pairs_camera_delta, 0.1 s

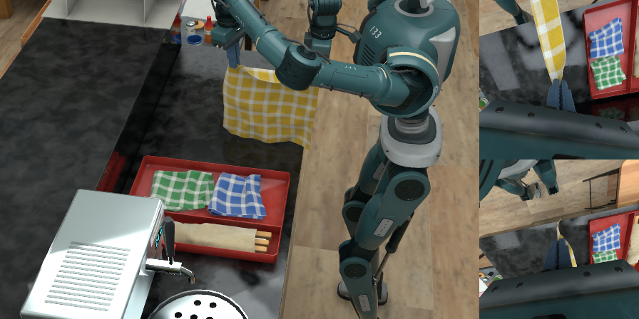R 207 -227 1870, -2 75 67, -15 66 -74, 3. L -14 -259 1887, 9 75 65, -58 57 -58, 3. Base. Camera 1359, 1 -74 -67

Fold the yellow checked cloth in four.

R: position x=+0 y=+0 z=+0 grip=+1 | L: grip=+1 | base forward=+0 left=+0 turn_left=+0.0
